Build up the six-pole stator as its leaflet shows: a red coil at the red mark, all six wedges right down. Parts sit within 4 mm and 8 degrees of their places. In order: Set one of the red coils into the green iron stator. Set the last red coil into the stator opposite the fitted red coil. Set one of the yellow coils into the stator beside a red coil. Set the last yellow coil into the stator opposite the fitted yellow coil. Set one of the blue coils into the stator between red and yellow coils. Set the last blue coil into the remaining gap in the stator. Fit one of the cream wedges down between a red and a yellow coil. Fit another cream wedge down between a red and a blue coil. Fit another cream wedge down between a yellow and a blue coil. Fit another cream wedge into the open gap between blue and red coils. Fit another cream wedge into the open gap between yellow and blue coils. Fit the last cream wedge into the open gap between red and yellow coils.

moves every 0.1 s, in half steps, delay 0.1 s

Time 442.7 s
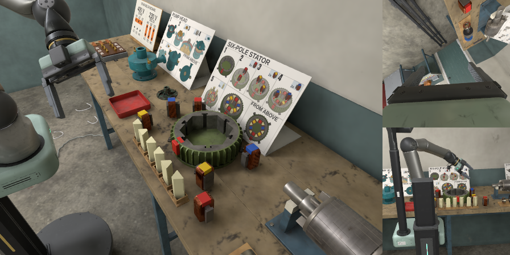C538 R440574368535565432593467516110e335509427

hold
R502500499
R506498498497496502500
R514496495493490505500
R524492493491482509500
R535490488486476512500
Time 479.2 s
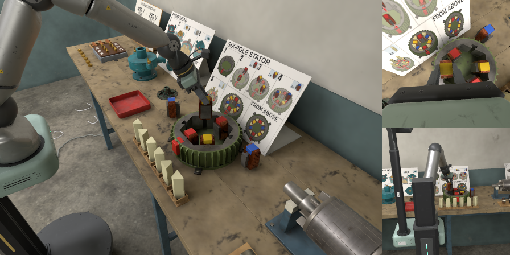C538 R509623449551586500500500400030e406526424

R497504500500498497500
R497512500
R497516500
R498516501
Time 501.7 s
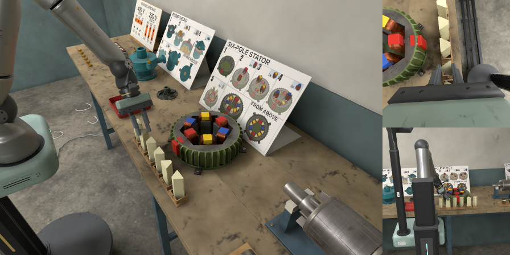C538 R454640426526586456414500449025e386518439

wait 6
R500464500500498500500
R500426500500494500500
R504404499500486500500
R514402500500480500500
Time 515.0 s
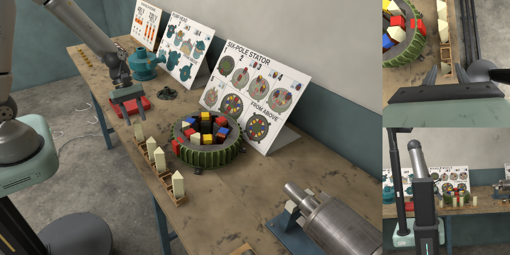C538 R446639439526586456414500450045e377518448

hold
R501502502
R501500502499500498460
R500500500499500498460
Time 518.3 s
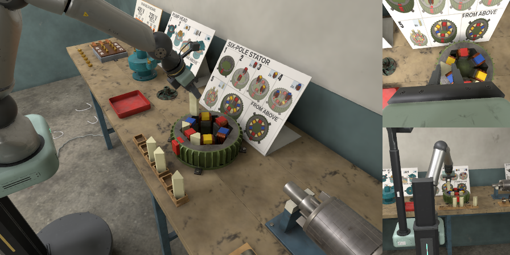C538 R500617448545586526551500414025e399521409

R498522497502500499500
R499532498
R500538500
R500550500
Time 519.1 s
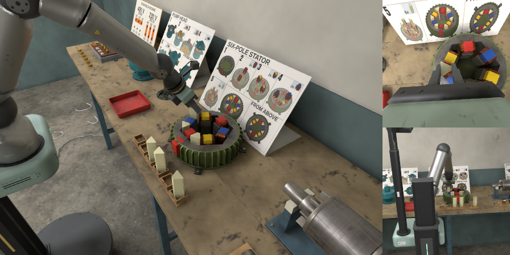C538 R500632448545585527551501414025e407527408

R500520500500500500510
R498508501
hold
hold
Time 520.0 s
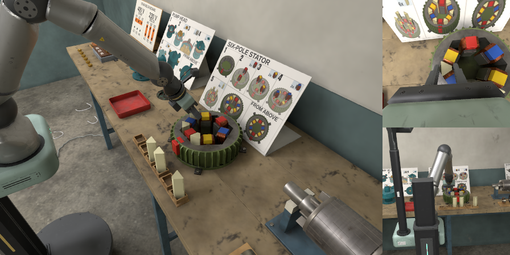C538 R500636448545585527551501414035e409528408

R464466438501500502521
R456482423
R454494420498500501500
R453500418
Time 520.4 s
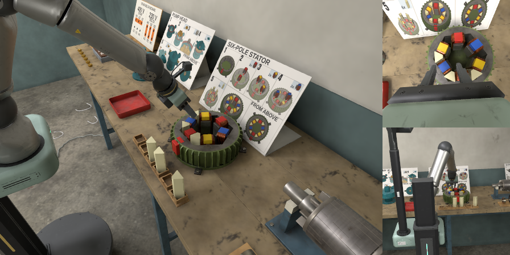C538 R493627436545585527550501414056e398521399

R453500418
R453500418
R452502421
R455508424
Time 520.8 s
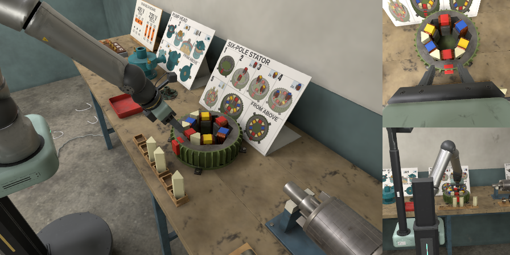C538 R482627417545585526550500414056e388519388

R459516431
R475526457
R490532482
R499522496498500501500
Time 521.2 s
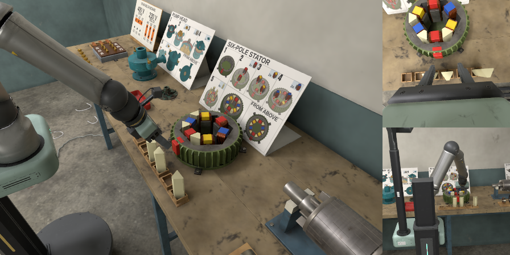C538 R474631403545585526550500414056e381519379

hold
hold
hold
R500520503
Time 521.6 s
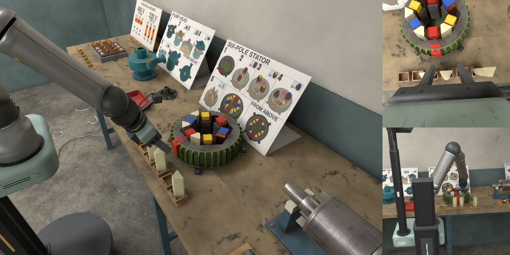C538 R474633402544586526550500414056e383520378

R498536504
R498532501
R498520501
R500512500
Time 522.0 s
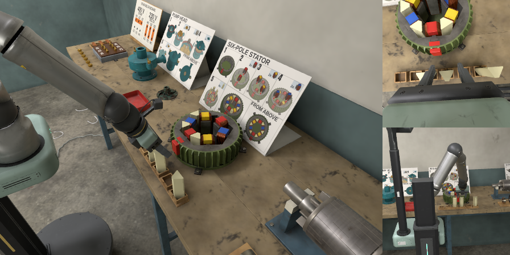C538 R473639403544586526550500414056e386523376

hold
hold
R500500500500500500460
R500500500500500500460
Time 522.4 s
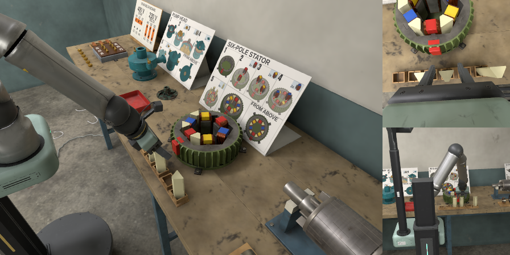C538 R473640403544586526550500414056e387523375

R500500500500500500460
R500500500500500500490
R500500500500500500490
R500500500500500500490
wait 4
R500466500
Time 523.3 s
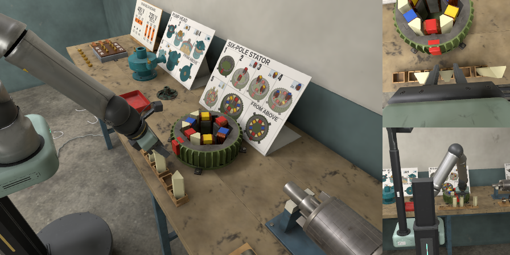C538 R473640403544586526550500414035e387523375

R500430500500504500500
R503408500500508500500
R511404502500514500500
R529412514500516500500
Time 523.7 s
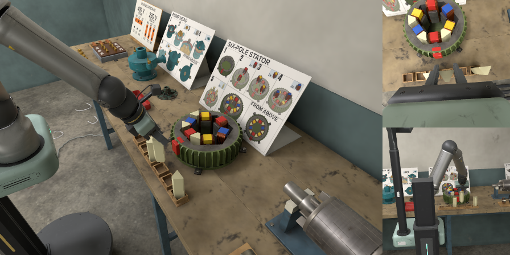C538 R473627403545586524548500412035e379517382

R553428527500518500500
R573456535500520500500
R585480541500520500500
R590494545499520498500
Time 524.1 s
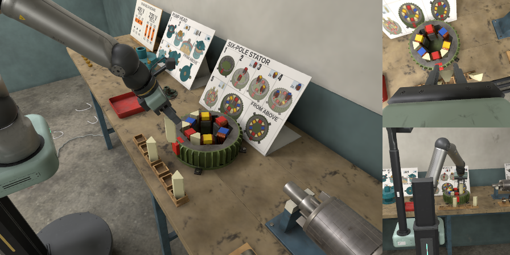C538 R486611409548586517533500406035e379514394

R591498546499520498500
R591500546499520498500
R593502545500520500500
R590500545500520500500
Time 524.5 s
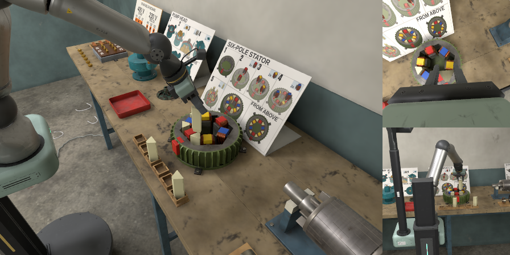C538 R507611420550586509518500402035e395519402

R587500544500520497500e567544541
R587506544500518497500
R581514539499514498500
R553526527499508498500
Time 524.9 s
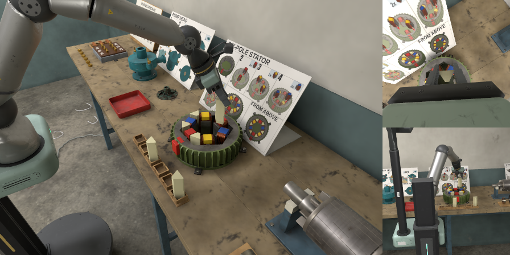C538 R526612430551586502504500400035e411529412

R522532511499504498500
R506522501502502499500
hold
hold
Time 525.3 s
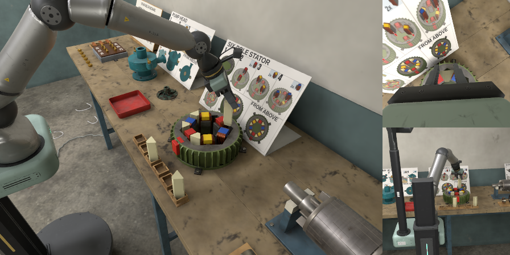C538 R531617432552586501501500400035e418536416

hold
R500510500
R498520501
R498532501
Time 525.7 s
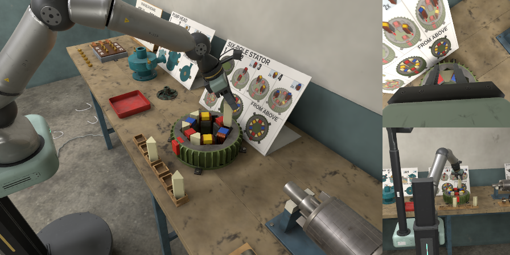C538 R531619432552586501501500400035e418536416

R498540501
R500552500
R500558500
R500558500
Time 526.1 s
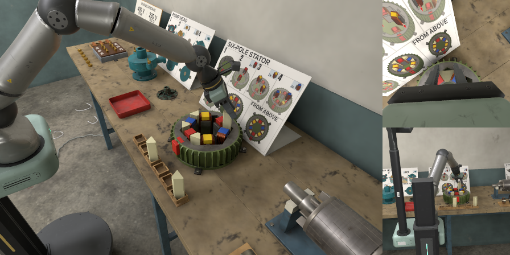C538 R531627433551586501501500400035e420539417

R500552500
R500536500
R500520500500500500510
hold
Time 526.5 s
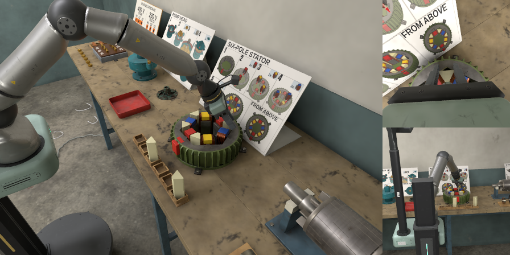C538 R531638432552586501501500400038e424543418

hold
hold
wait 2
R495466496500498500500
R488436486498494501500
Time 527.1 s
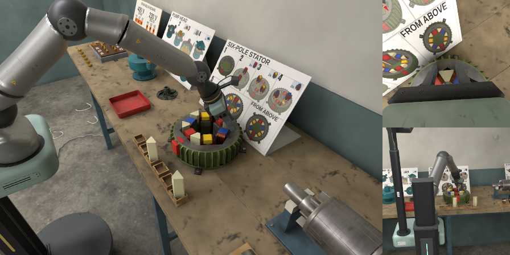C538 R531638432551586501501500400045e424543418

R470442460498488501500
R451470434500484503511
R439486420501480502500
R438494421501478502500
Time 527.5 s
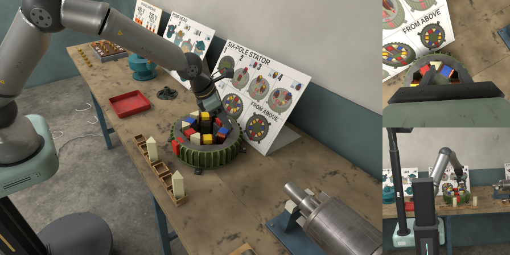C538 R523628422551586505511499401056e416534409

R439500420501478502500
R437500420501478502500
R437500420501476502500e450492403
R438502419500476500500e447500403
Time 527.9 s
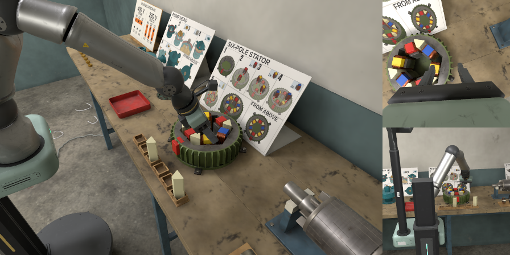C538 R509627404548586514528500404056e406529390

R438502419500478500500
R438502421502478499500
R441506422502480499500
R444512427502482499500
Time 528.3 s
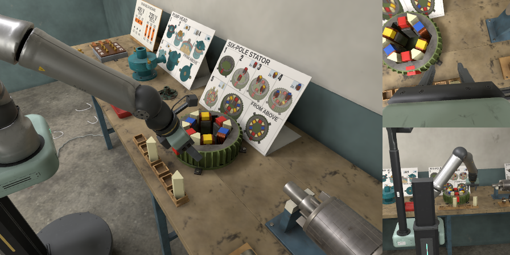C538 R495628386546586522544499410056e393529370

R462524453502488499500
R482534478
R497526495500498503500
hold
